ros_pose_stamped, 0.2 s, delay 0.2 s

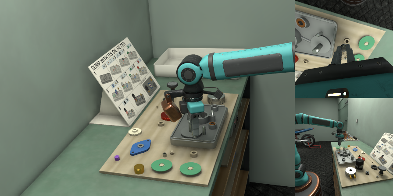R 570 -51 107, 0 0 -100, -36 93 0, 16. Camera 385 1150 788, 25 -88 -41, -97 -23 -10
pose: {position: {x: 0.5701, y: -0.0511, z: 0.1074}, orientation: {x: -0.185, y: 0.983, z: 0.000, w: 0.000}}
gripper: {position: 0.0157}

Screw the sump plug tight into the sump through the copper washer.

pose: {position: {x: 0.5509, y: -0.1089, z: 0.1312}, orientation: {x: -0.607, y: 0.794, z: 0.001, w: 0.000}}
gripper: {position: 0.0001}
